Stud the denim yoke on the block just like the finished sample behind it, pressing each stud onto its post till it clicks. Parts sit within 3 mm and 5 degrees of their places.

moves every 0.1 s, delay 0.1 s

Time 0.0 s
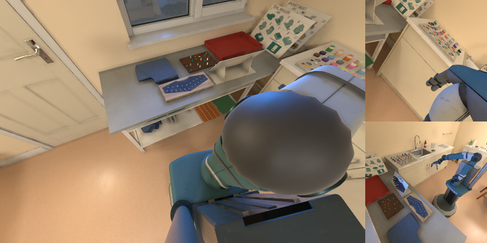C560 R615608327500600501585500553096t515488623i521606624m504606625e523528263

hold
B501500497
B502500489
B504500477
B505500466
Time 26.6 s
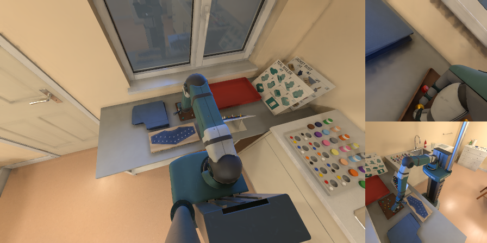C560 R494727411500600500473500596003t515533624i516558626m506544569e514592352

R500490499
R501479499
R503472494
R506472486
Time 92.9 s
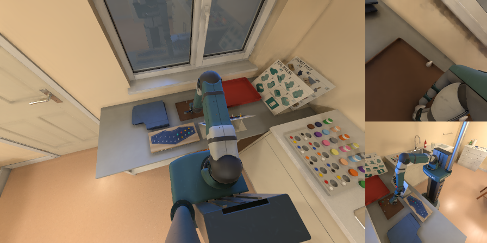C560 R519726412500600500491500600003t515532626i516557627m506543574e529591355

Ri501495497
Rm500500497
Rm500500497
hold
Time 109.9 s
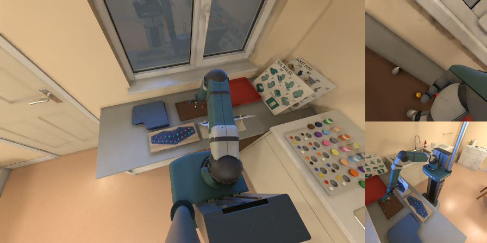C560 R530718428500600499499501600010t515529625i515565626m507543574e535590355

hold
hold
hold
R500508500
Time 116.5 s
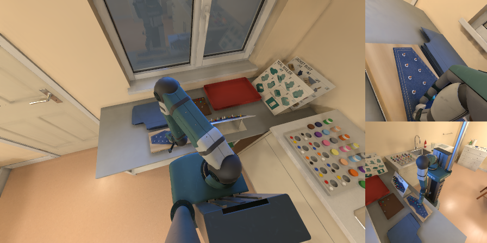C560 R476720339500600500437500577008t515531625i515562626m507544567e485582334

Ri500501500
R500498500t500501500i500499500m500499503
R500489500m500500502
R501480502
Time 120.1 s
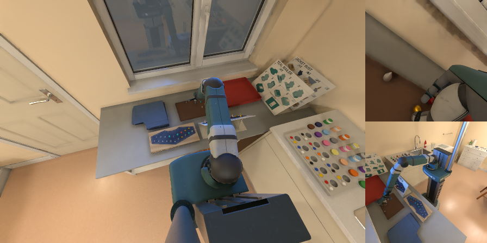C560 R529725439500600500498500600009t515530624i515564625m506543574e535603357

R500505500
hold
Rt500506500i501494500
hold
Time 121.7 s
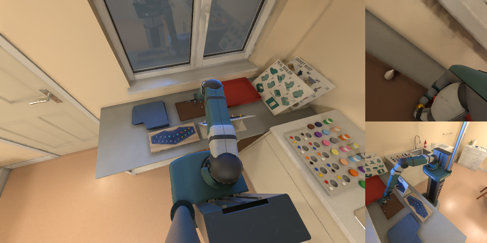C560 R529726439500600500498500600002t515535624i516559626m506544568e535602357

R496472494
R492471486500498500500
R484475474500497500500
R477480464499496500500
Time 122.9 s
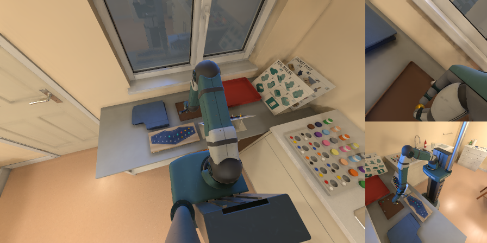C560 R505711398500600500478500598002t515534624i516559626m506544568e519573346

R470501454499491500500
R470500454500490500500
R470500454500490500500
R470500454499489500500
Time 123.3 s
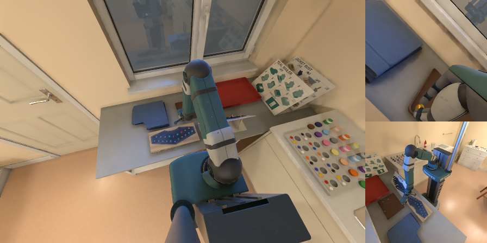C560 R493711378500600501465500594002t515534624i516559626m506544568e509571342

R469500453499488500500
R470501453500488500500
R470501453500487501500
R470501454499487500500
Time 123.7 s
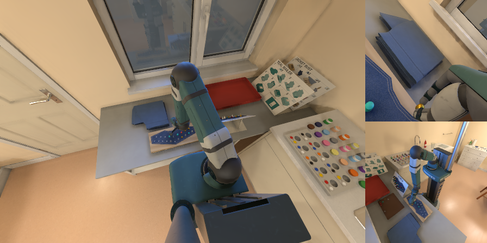C560 R481711359500600500449500586002t515534624i516559626m506544568e497570336

R472501456499487500500
R474502460500488500500
R481505470500491501500
R488507482499495500500
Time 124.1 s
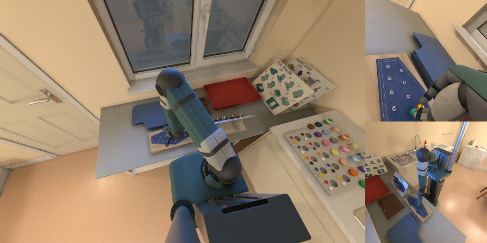C560 R471712342500600500434500575002t515534624i516559626m506544568e486572329

R494506492499498500500i501495499
hold
R499500498
R499499499t500505499
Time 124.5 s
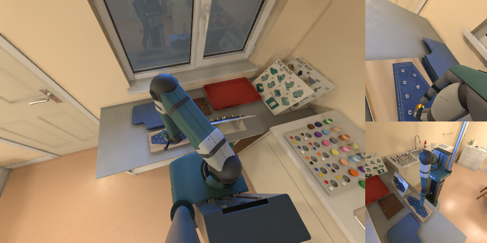C560 R469714339500600500432500573002t515535624i516559626m506544568e484573328

hold
hold
R500508501
R500516501
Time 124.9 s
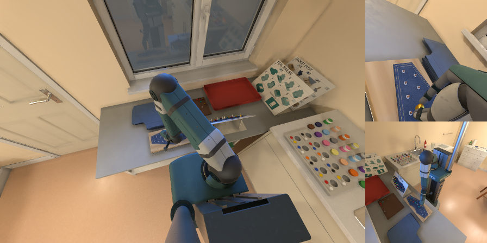C560 R468714339500600499432500573002t515534625i516559626m506544568e484574328

R500516501
R500511500
R500506500
R500504500
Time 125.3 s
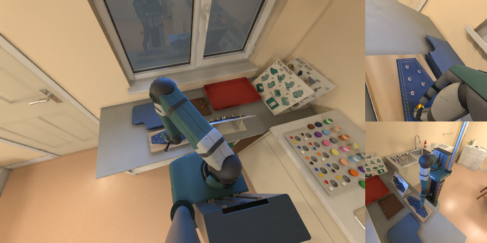C560 R468720339500600499432500573002t515534625i516559626m506544568e482580330

R501503500
hold
hold
hold
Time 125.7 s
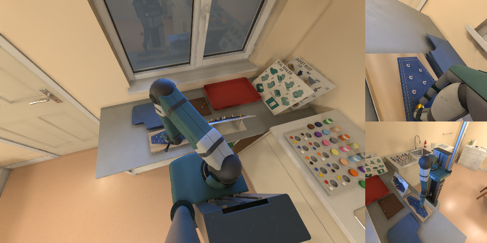C560 R468720339500600500432500573002t515534625i516559626m506544568e482580330

Rt500503499i500498499
Rt501500500i500499500
Rt500498500i500502500
Rt500496500i500504500
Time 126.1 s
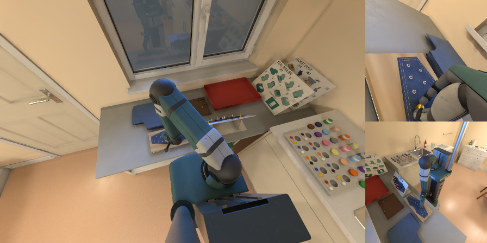C560 R468720339500600500432500573004t515533625i516559626m506544568e482580330

Rt500494499i499508499m500500502
Ri499506499
Rt500499500i499503500m500501503
Ri500499500m500500502
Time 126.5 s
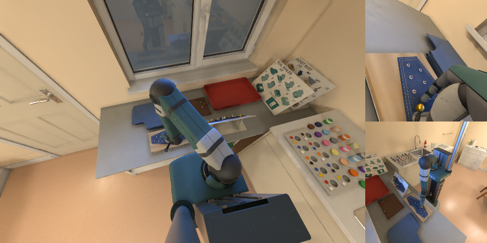C560 R468721339500600499432500573012t515528624i515566625m506544570e482580330

R500494500m500500502
R500484500m500500502
R503478506500502500500m500500502
R509478516500505500500m500500502
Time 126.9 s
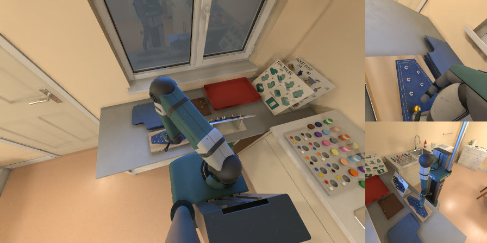C560 R469715340500600500433500574011t515529625i515565626m506544572e484575329

R518485529500509500500m500500502
R525493541500513500500
R530498548500515500500
R532500550500514500500
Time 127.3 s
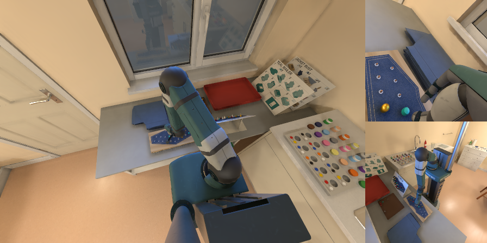C560 R478711355500600499446501584010t515529625i516565626m506544574e496570335

R532500550501514500500
R532500551501513500500
R533499551500512500500
R533499551500511499500
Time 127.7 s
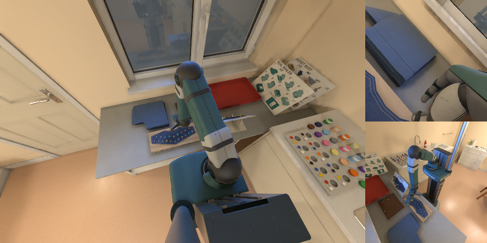C560 R490711376500600499463500593010t515529625i516565626m506544574e508571342

R533500550501511500500
R533500550501510500500
R532499550500509500500
R532499550500509500500
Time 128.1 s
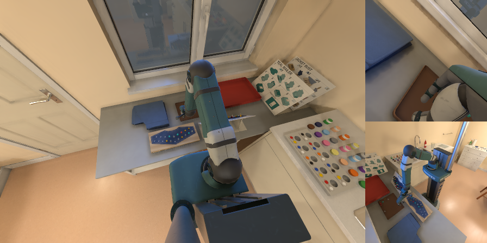C560 R503711397500600499478501597010t515529625i516565626m506544574e519574347

R533500549501508500500
R533500549501508500500
R532500549500507500500
R531499549500506500500
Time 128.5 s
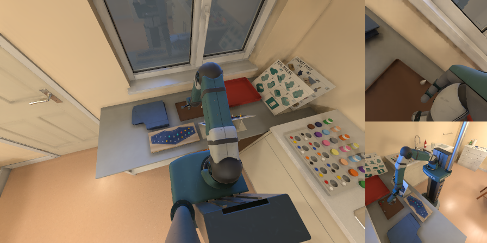C560 R516711418500600499489501599010t515529625i516565626m506544574e527580351

R531499549501506500500
R532500549501506500500
R531505547501505500500
R529511544501505500500
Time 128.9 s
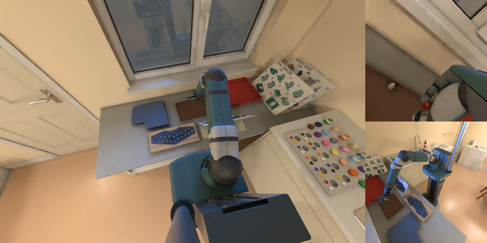C560 R529712439500600499498501600010t515529625i516565626m506544574e534590355

R522516534
R514517520501502500500
R506513509
R502507503
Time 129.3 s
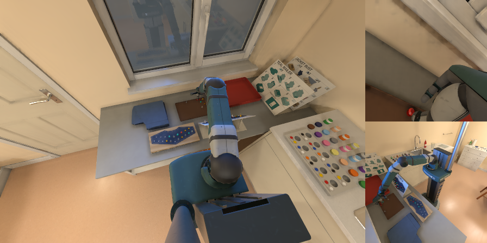C560 R535718449500600499502501600010t515529625i516565626m506544574e538603357

hold
hold
hold
R500507500
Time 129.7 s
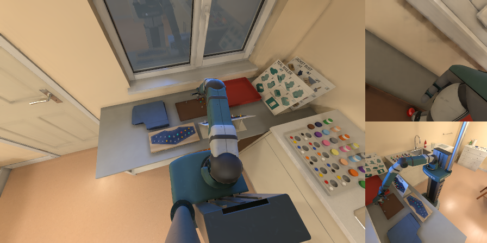C560 R535719449500600500502500600010t515529625i516565626m506544574e538604357

R500513500
R500515500
R500511499
R500506495
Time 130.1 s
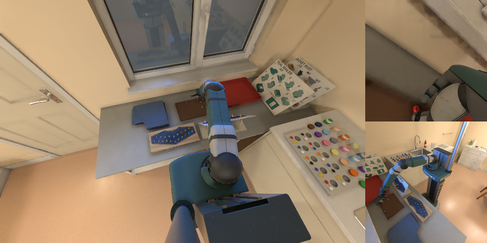C560 R535724449500600500502500600010t515529625i516565626m506544574e538609357

R500502491
R500500489
R500500489
R500500490
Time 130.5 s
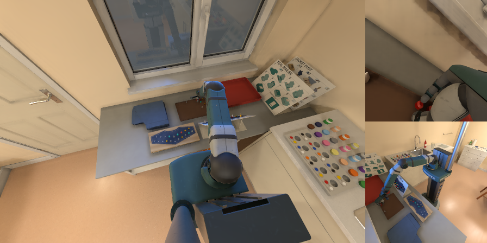C560 R535724445500600500502500600010t515529625i516565626m506544574e538606357

R499500490
R500500494
hold
R500500504
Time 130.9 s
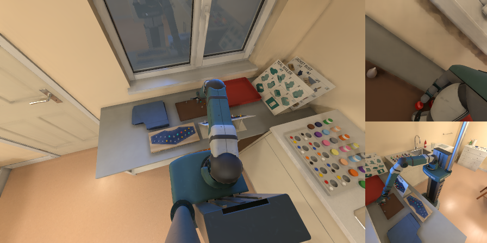C560 R535724442500600500502500600010t515529625i516565626m506544574e538604357

R500499508
R500499507
hold
hold
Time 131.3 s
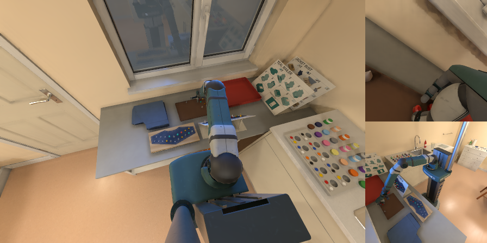C560 R535724444500600500502500600010t515529625i516565626m506544574e538605357

hold
R500502500
R500505500t500502500i500498500
R500507499t500506499i500495499m500500499
R500507500t500502500i500499500m500500501
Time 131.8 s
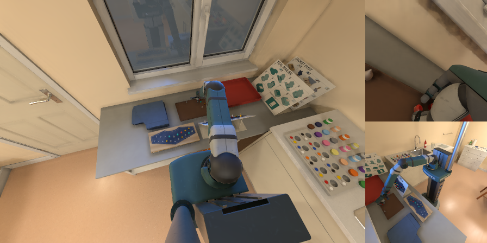C560 R535726444500600500502500600007t515531625i516563625m506544574e538607357

hold
Rt500498500m500500501
Rt500504500i500496500
hold
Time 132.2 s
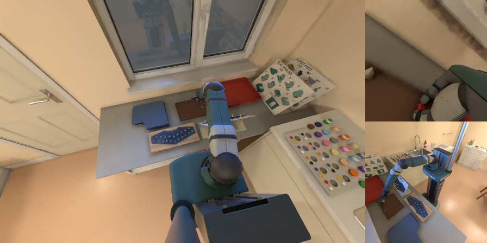C560 R535727445500600500502500600006t515532624i516562625m506544575e538608358

Rt500505500i500495500
Rt500501500i500498500
Rt500505498i501495498m500500498
Rm500500497
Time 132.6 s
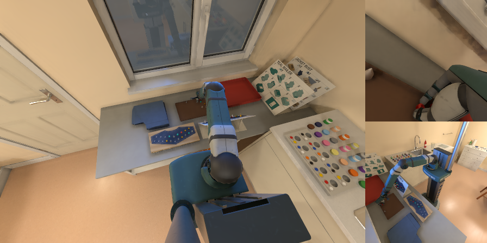C560 R535727445500600500502500600003t515534625i515560626m506544574e538608358

Rt500506498i501493498m500500497
Rm500500497
Rm500500497
Rm500500497
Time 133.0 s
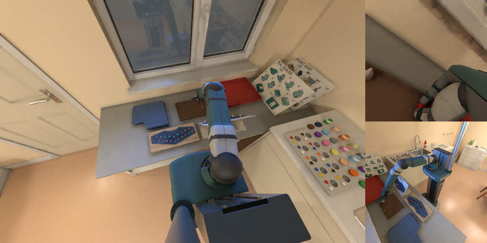C560 R535727445500600500502500600002t515535624i516560626m506544570e538608358

hold
R501500498
R501490498
R500479498
R497472494
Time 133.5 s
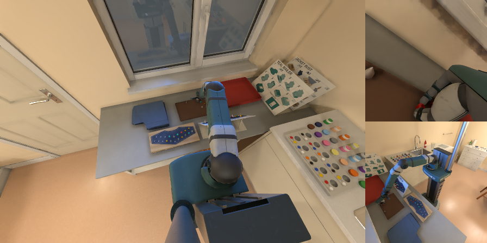C560 R535724444500600500502500600002t515535624i516559626m506544569e538603357

R493471486500499500500
R486475473500497500500
R481481461499496500500
R478489455499496500500
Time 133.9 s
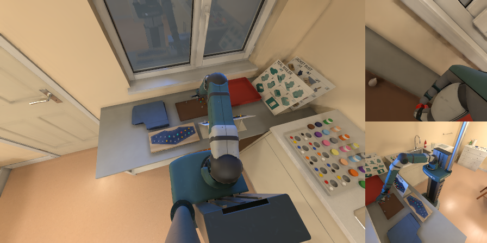C560 R531713436500600501499499600002t515535624i516559626m506544569e535587354

R477495453499496500500
R476500451499495500500
R476500451499495500500
R475500452499494500500
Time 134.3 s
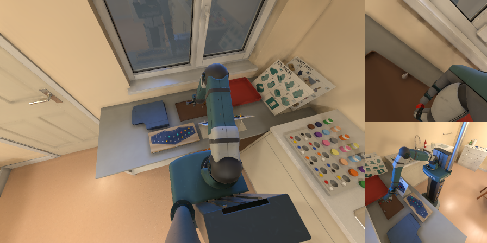C560 R522711416500600500493500600002t515535624i516559626m506544569e530577350

R475500452500494500500
R475501452500494500500
R475501451499493500500
R475500452499492500500
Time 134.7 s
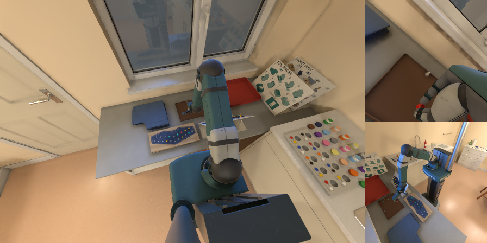C560 R512711395500600501484499599002t515535624i516559626m506544569e523572347

R475501451499492500500
R475501452500492500500
R475500452500491500500
R475500451499490500500
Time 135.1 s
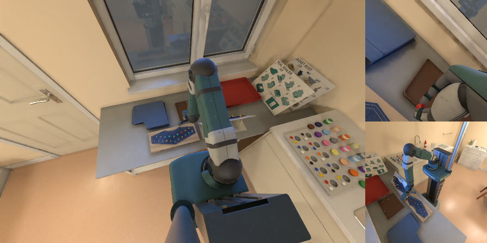C560 R502711375500600501472499596002t515535624i516559626m506544569e514570344

R475501451499489500500
R475501451499488500500
R475501452500488500500
R476501454500488501500
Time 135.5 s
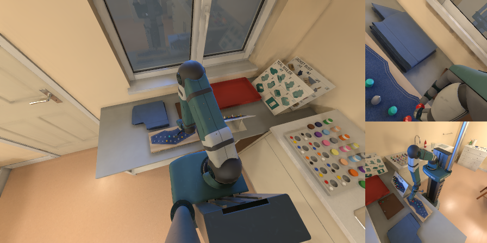C560 R493711355501600500456500590002t515535624i516559626m506544569e502571339

R478502458499488501500
R483505469499491500500
R490508481499494500500t501505499m500500499
R495506491
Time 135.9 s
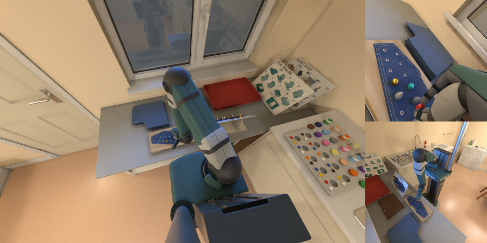C560 R485712340500600500443500582002t515535624i516559626m506544568e493574336

hold
hold
R499500500
R499501500
R500508500
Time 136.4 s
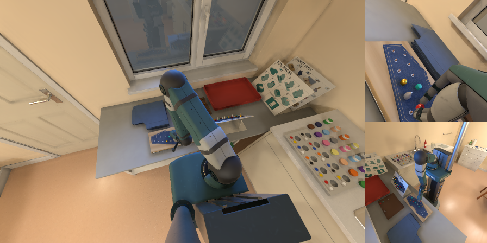C560 R484714338500600499442500582002t515534624i516559626m506544568e491575335

R500515501
R500515501
R500511501
R501507499
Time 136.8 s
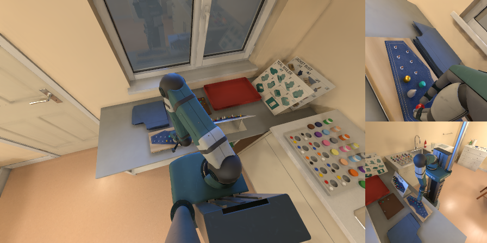C560 R484719339500600499442501582002t515534624i516559626m506544568e490581337

R501505500
hold
hold
hold
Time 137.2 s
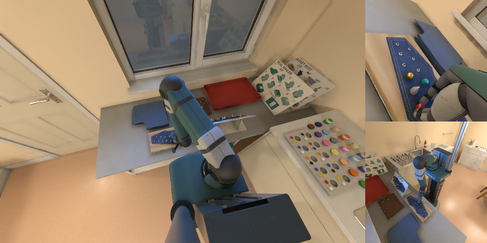C560 R485721339500600499442501582002t515534624i516559626m506544568e490583338

R500500500t500503499i500497499
Rt500500499i500499500
Rt500498500i500502500
Rt500496500i499504500
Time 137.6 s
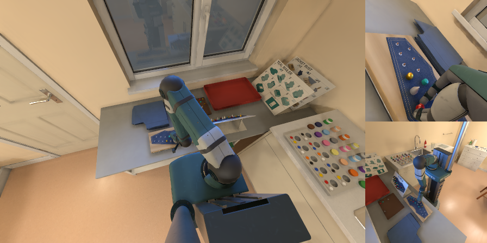C560 R484721339500600499442501582004t515533624i516559626m506544568e490583338

Rt500496500i499505499
Rm500500501
Ri500502500m500500502
hold
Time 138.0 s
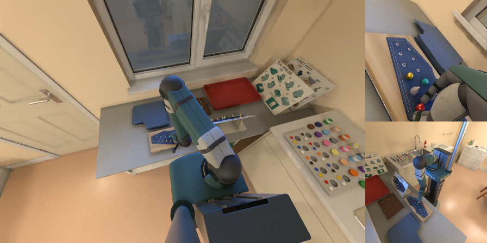C560 R484721339500600499442501582010t515529624i515564625m506544568e490583338

R500494500m500500502
R500484500m500500502
R503478505500502500500m500500502
R510478513500505500500m500500502
